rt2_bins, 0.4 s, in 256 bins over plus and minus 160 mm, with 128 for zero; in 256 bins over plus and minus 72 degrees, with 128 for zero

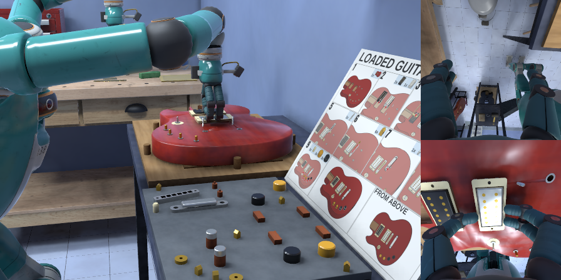R 546 -14 912, 0 -2 -100, -1 -100 2, 40, tips 0 -29 130, 12 28 131, -12 28 131. L 340 417 1026, 1 0 -100, 0 -100 0, 126, tips 0 75 145, 12 -74 147, -12 -74 147. Base. Camera 287 -1158 1209, 21 93 -29, 98 -22 0

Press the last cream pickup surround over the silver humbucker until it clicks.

0 128 128 115 128 128 128 204 128 128 128 128 128 128 128 128 128 128 128 128 128 128 128 0 128 128 128 128 128 128 128 128 128 128 128 128
